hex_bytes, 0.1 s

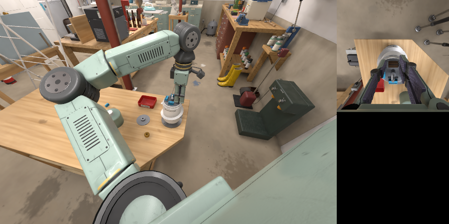R 56 354 410, 0 100 0, -23 0 -97, 33. Base. Camera 549, 0 75 66, 100 0 0

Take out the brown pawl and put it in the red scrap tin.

8007FE821800800800B92800800800
